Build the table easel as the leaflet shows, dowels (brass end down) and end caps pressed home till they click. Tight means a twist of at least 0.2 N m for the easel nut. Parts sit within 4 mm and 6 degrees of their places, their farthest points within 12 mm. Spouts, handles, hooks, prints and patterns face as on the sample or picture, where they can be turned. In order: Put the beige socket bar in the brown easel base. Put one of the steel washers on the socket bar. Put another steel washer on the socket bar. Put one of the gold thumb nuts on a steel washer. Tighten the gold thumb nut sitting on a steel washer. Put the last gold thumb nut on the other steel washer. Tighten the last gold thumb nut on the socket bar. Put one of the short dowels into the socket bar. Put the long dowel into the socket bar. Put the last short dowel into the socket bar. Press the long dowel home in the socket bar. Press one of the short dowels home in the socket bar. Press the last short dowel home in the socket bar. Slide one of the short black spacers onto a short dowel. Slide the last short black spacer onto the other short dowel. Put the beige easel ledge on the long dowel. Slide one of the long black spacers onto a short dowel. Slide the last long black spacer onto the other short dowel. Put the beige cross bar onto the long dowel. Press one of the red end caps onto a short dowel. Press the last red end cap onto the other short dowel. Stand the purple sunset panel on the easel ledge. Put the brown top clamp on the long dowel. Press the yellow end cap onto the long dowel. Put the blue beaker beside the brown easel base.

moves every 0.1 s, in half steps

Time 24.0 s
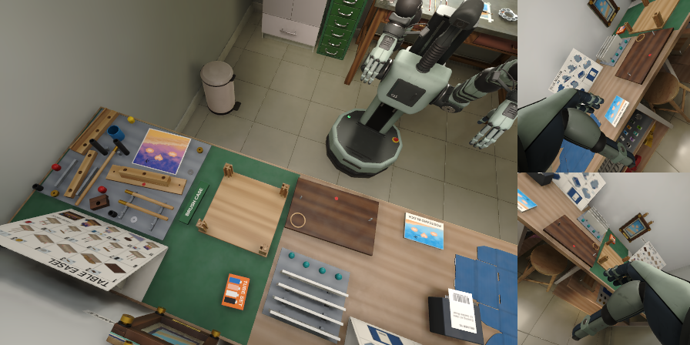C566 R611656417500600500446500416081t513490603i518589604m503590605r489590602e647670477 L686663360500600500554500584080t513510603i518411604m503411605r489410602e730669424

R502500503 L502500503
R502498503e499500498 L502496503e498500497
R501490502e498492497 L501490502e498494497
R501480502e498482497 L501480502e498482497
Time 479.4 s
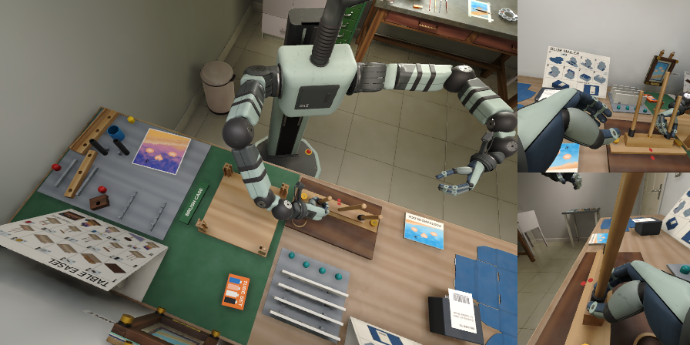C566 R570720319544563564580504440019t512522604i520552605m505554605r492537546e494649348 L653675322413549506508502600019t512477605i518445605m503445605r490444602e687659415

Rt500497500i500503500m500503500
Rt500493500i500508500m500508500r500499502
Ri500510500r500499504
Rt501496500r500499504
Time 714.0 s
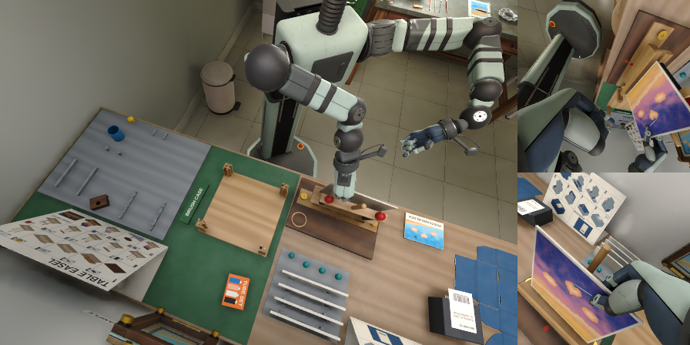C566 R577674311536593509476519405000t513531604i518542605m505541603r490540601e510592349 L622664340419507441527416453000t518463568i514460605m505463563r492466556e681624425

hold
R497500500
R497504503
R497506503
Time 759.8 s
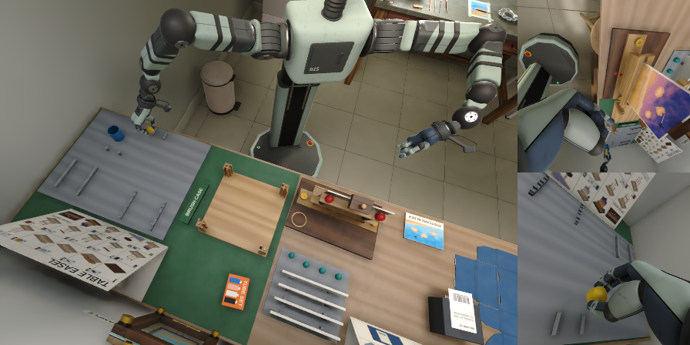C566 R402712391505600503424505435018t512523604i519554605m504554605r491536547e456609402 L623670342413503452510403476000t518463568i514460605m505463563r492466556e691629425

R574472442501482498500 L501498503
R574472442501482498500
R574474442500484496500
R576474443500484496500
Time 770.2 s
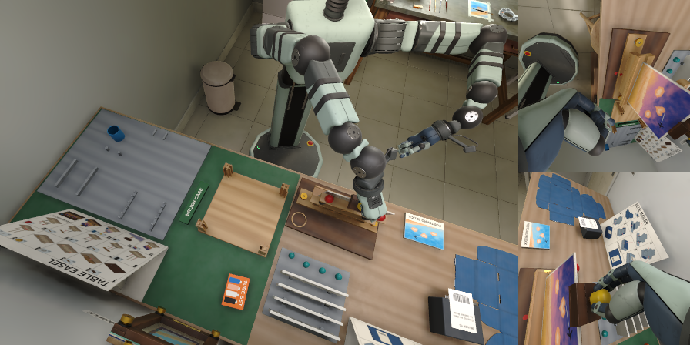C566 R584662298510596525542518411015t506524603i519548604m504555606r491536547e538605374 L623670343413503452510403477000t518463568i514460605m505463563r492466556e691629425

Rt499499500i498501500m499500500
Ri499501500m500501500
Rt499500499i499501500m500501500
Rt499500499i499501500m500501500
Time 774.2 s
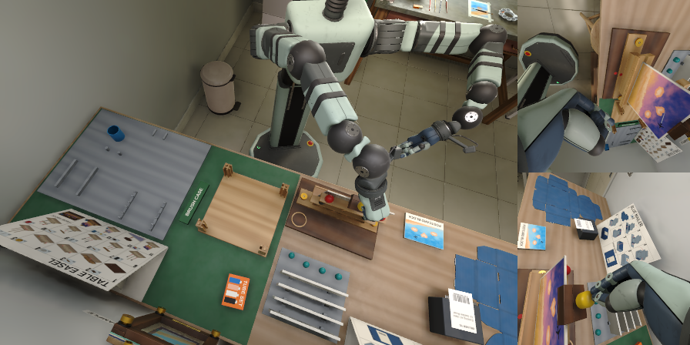C566 R582656296509597524541518411000t513537604i521542606m505541605r492534551e536607372 L623670342413503452510403476000t518463568i514460605m505463563r492466556e691629426

R500506504t500501499r500501498
R500510504m500499500
R499510506
R498510508t500506498i499496498m500497499r500500501
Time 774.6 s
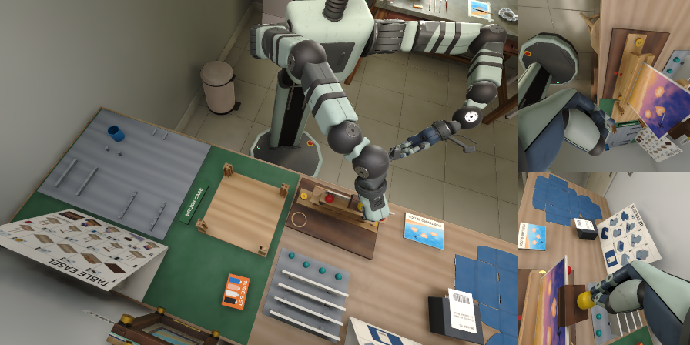C566 R582657296510597524541518411000t513536603i520542606m505541605r492534550e536607373 L623670342413503452510403477000t518463568i514460605m505463563r492466556e691629426

R498516508t502518492i497490496m500492496
R499520506t504528484i495485492m498486491r500501499
R501524507t504529483i494484492m498486491
R502528505t503525486i494487493m497488492
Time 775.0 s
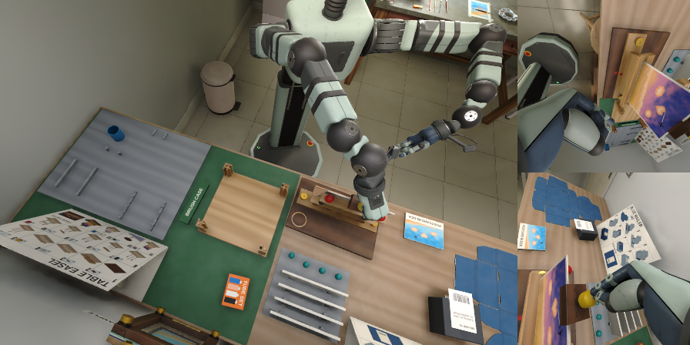C566 R582657296510597523541517410000t513540602i520540605m506539604r492535549e536606373 L623670343413503452510403477000t518463568i514460605m505463563r492466556e691629425

R501532507t504527484i495485492m498487491r500501498
R500536509m498487491
R500540509r500501498
R496500498502500501500
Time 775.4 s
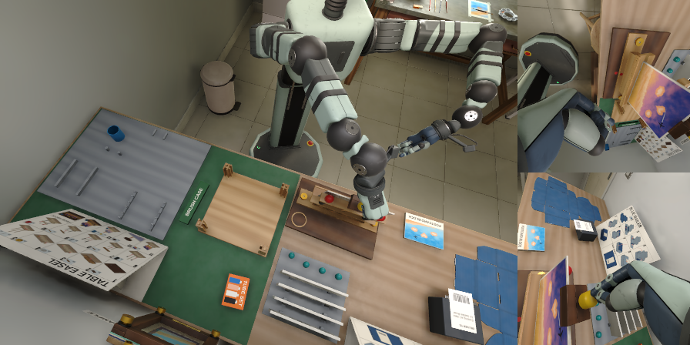C566 R582658296511597522541516410000t513541602i519539604m505540604r492536547e536606373 L623670343413503452510403477000t518463568i514460605m505463563r492466556e691629425

hold
hold
hold
R497496510500500500500
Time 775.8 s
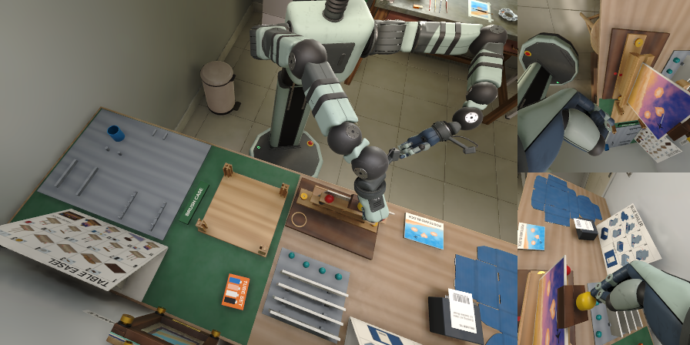C566 R582658295510597523541517410000t513542602i519539604m505540604r492537547e536606373 L623670342413503452510403476000t518463568i514460605m505463563r492466556e691629425

hold
Rt504521488i496488494m498486493
R497500501502500501500t504521487m499488493
R496494500t504522487
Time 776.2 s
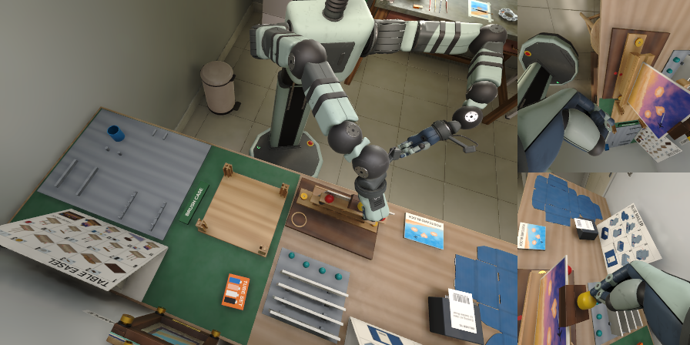C566 R582658296510597524541518411000t513541602i520539604m505539604r492537547e536606373 L623670342413503452510403477000t518463568i514460605m505463563r492466556e691629426

R496484500t502518490i496491495m499491494r500499501
R494470499t503520488i496489494m499490493
R490464497t503520489i495490495m499491493
R478468499500502500500t501505497i498501500m500503499r500499502
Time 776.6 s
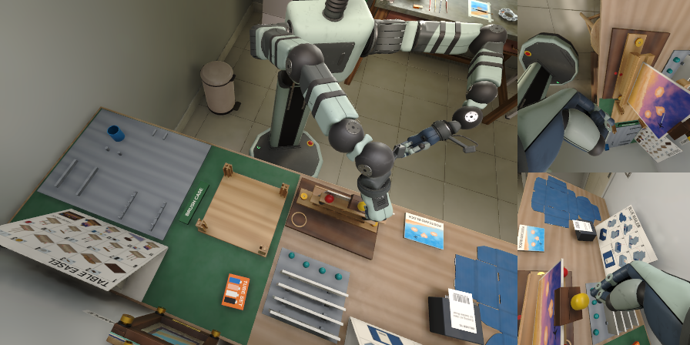C566 R581652294510597524541518411000t513542602i520539604m505540604r492536548e535608371 L623670342413503452510403477000t518463568i514460605m505463563r492466556e691629426

R463478505498506499500t499477503i502523504m501524503r500498505
R439494517498514499500t498460502i501537502m501537502r500498506
R420510530498520499500t498459502i502531501m500533502r500499505
R406518536496522498500t499473500i499522498m499520499r500500504
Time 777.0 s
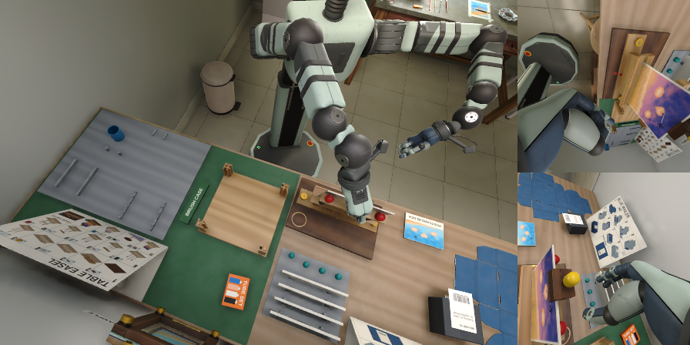C566 R568652298513597522531517406053t511507605i522572607m505574606r492533554e532597378 L623670342413503452510403476000t518463568i514460605m505463563r492466556e691629426

R403522537496522500500t500489499i499509498
R402526534497524501500t501496500
R402528534497524501500t501499500i499501499m501501499
R402526534497524501500
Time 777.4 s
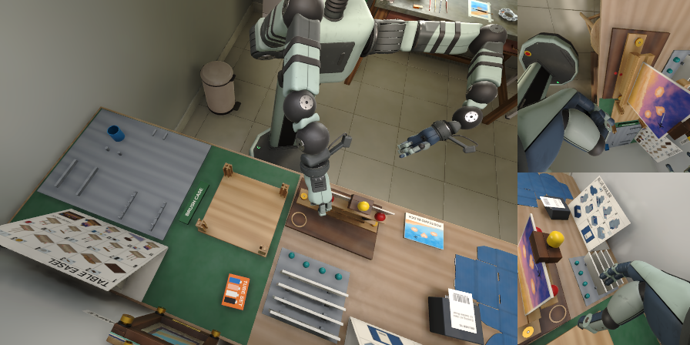C566 R550656303516597517517514402065t512501604i521578606m505578606r492534556e531587388 L623670342413503452510403477000t518463568i514460605m505463563r492466556e691629425

R404524535497524501500
R404524535497524501500
R404524535498522499500
R402524534498522499500e485490508
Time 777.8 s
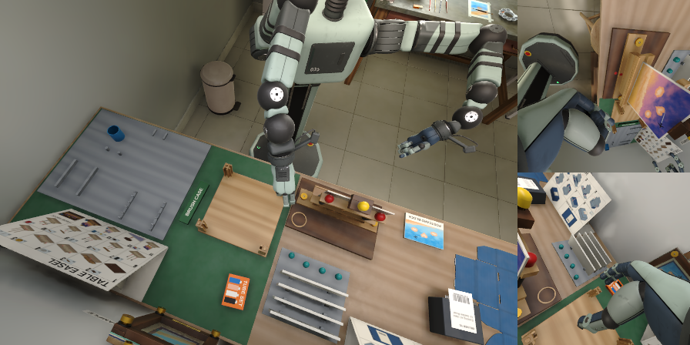C566 R528662311519598511498512401065t512500604i520578605m506578605r492534556e527582393 L623670343413503452510403477000t518463568i514460605m505463563r492466556e691629425

R404526535497524501500
R404526535497524501500
R406524536497524501500
R407524539497524501500
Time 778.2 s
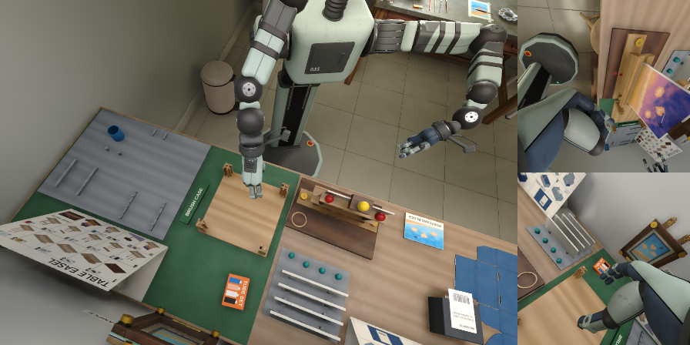C566 R508668318520598506480510402065t512500604i520578605m506578605r492534556e523580394 L623670342413503452510403476000t518463568i514460605m505463563r492466556e691629425

R409524540497522501500
R408524541496522500500
R408526541496524500500
R409526542498524499500
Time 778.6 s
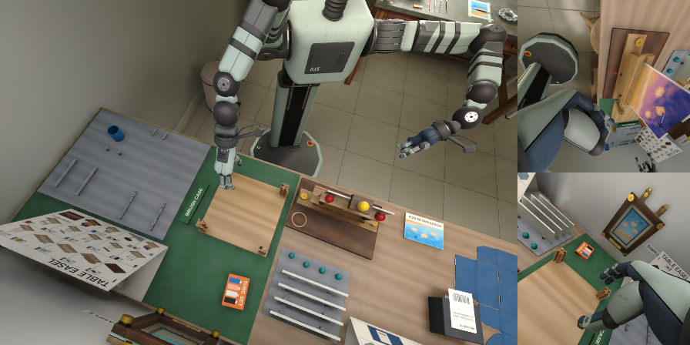C566 R489673326521598499464507407065t512500604i520578605m506578605r492534556e515579395 L623670342413503452510403477000t518463568i514460605m505463563r492466556e691629425

R411524543498522499500
R411524543497522501500
R409524542497524501500
R409524542497524501500
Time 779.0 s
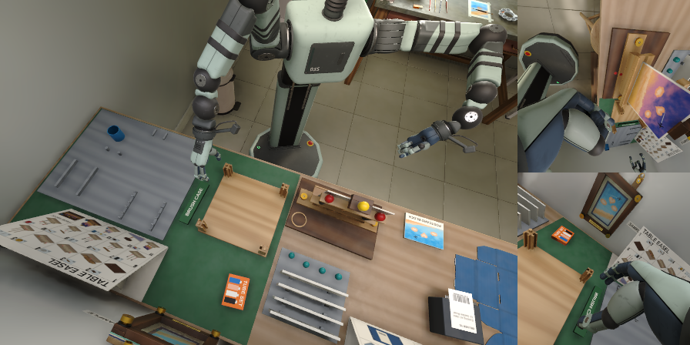C566 R470678334520598494449506414065t512500604i520578605m506578605r492534556e505580394 L623670342413503452510403476000t518463568i514460605m505463563r492466556e691629425

R411526543496524500500
R414526547496524500500
R415524550497524501500
R415524550497524501500
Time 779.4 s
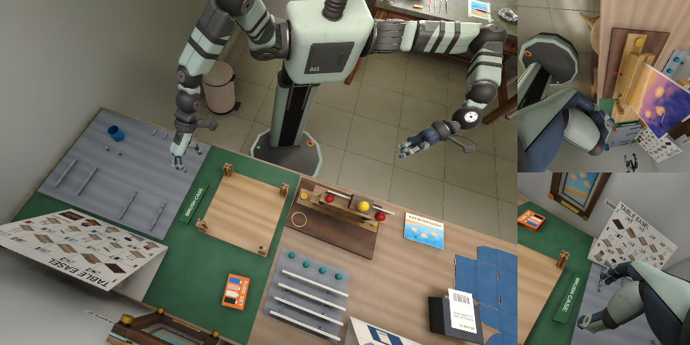C566 R452684343519598488434504425065t512500604i520578605m506578605r492534556e493582395 L623670342413503452510403476000t518463568i514460605m505463563r492466556e691629425

R413524549497522501500
R415524550497522501500
R415524550496524500500
R416524548496524500500
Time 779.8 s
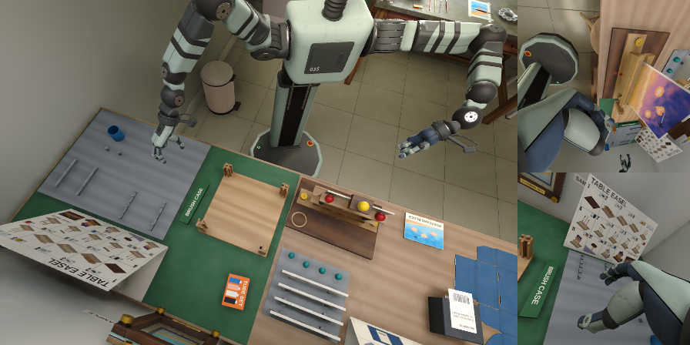C566 R433689353517597483423502437065t512500604i520578605m506578605r492534556e481586397 L623670342413503452510403476000t518463568i514460605m505463563r492466556e691629425

R415524550497524501500
R416524551497524501500
R418524551497524501500
R419524554496524500500
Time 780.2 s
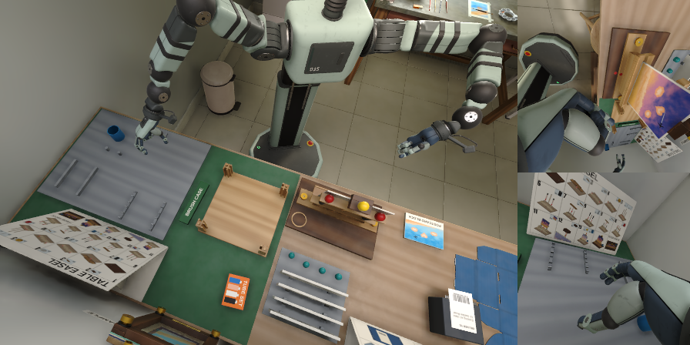C566 R415694363513597478413501451065t512500604i520578605m506578605r492534556e470592401 L623670342413503452510403476000t518463568i514460605m505463563r492466556e691629425

R421524555496522500500
R422524558497524501500
R422524558497524501500e461540509
R422522558497524501500e467546498
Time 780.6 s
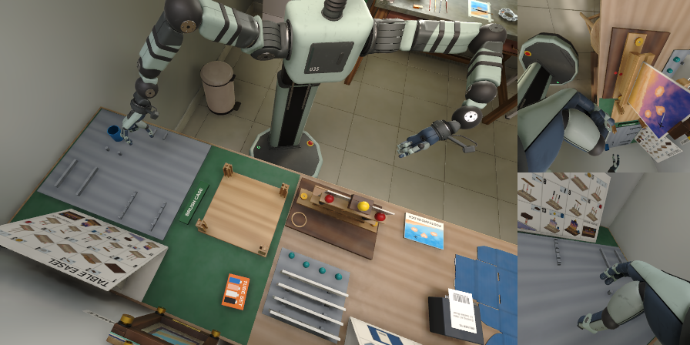C566 R400699373510596474406500465065t512501604i520578605m506578605r492534556e461600404 L623670343413503452510403477000t518463568i514460605m505463563r492466556e691629425

R422524558497524501500e466546504
R422524556497522501500
R421524558496522500500
R422522558496524500500
